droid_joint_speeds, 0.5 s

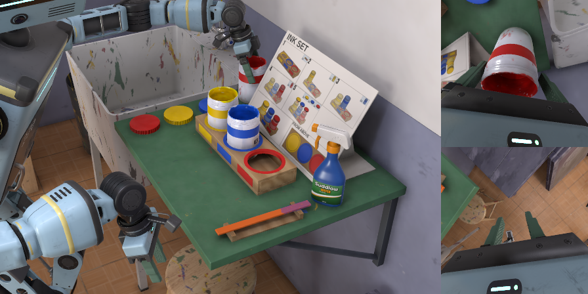R joints 101 76 -78 117 -104 79 45, 474 -387 932, 26 0 -97, -5 -100 -2, 45. L joints 109 49 -79 56 83 -73 -3, 678 466 948, 33 -5 -94, 16 99 1, 110. Torso joints 420. Base. Camera 649 -1237 1854, -4 81 -58, 100 5 0

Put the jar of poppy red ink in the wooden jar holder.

[0.00, 0.00, 0.00, 0.00, 0.00, 0.00, 0.00, 0.59, 0.00, 0.00, 0.00, 0.00, 0.00, 0.00, 0.00, 0.60, 0.000, 0.000, 0.000, 0.000]
